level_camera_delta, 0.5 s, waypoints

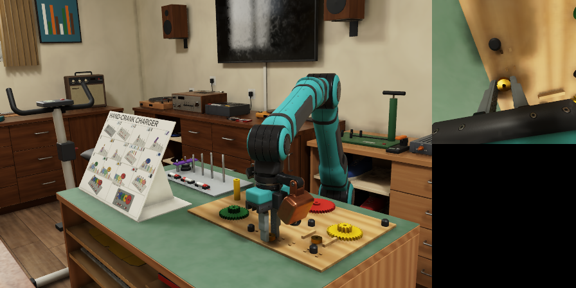R 112 422 890, 0 100 0, 79 0 61, 24. Camera 446, -1 22 98, 100 4 0

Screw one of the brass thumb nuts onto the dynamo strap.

R486471530500496500476
